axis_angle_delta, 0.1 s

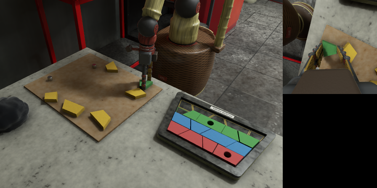R 430 55 38, 1 0 -100, 89 46 1, 51. Base. Camera 1138 609 709, -60 -49 -64, -65 76 2

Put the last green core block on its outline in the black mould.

position: 0.0 0.0 0.0; gripper: 4.3
base: 0.0 0.0 0.0
